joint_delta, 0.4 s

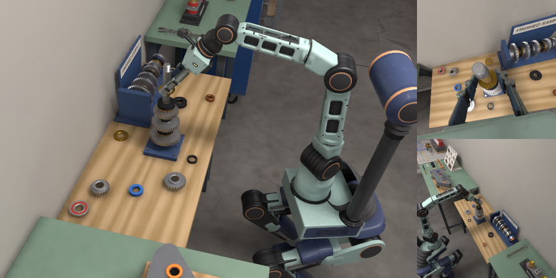R joints -23 1 -40 82 1 61 -1, 555 -151 278, 56 -16 -81, -28 -96 0, 51. Torso joints 13. Base. Camera 639 1014 1136, -15 -72 -68, -99 12 9

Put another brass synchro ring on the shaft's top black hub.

R499484509585483428512491 B500500500
